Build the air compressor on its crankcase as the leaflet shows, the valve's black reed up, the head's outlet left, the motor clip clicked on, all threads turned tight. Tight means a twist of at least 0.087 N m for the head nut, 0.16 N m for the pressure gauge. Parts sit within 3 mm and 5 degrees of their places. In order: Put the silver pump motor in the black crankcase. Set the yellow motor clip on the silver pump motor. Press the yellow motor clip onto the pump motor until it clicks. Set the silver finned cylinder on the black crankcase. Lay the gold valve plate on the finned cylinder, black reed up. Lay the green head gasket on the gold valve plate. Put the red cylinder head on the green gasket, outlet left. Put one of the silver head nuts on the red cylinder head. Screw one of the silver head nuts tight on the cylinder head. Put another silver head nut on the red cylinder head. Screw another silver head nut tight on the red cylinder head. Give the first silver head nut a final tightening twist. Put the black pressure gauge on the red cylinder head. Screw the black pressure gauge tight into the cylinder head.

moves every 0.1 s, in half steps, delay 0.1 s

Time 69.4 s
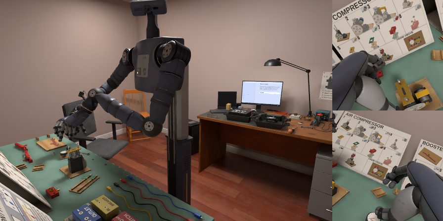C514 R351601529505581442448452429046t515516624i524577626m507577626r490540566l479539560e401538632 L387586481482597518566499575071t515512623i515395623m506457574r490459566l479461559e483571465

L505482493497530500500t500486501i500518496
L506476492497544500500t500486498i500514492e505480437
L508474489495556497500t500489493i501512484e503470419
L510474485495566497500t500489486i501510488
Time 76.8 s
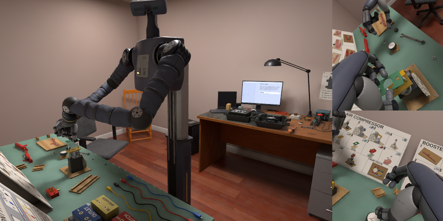C514 R351601529505581442448452429046t515516624i524577626m507577626r490540566l479539560e401538632 L384594483500600500570499429014t517475606i518434608m506456567r490458559l479460554e474554440

L498514503500492500500
hold
hold
L501500498
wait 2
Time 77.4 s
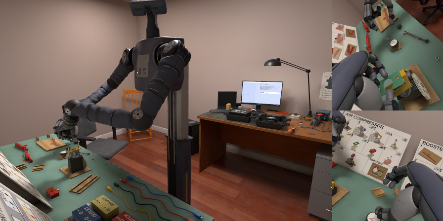C514 R351601529505581442448452429046t515516624i524577626m507577626r490540566l479539560e401538632 L384597484500600500574499433014t517475606i518434608m506456567r490458559l479460554e474555442

L500500500503500500500
L500502500510498497500
L501506498511498495500
L501508498507498497500
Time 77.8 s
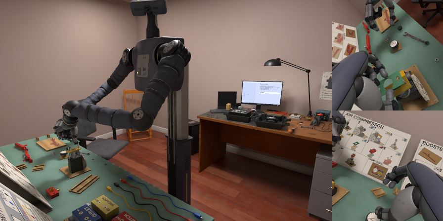C514 R351601529505581442448452429046t515516624i524577626m507577626r490540566l479539560e401538632 L384597484502600504575501433014t517475606i518434608m506456567r490458559l479460554e475556442

L500510500
L500512500501500498500
L500512500
L500510500
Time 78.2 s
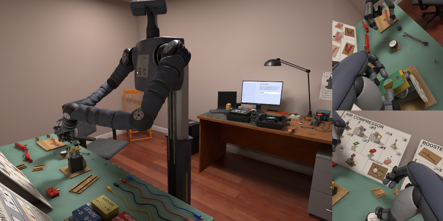C514 R351601529505581442448452429046t515516624i524577626m507577626r490540566l479539560e401538632 L384599484503600506575502434014t517475606i518434608m506456567r490458559l479460554e475556442

L500510500
L500512500
L500512500
L500510500
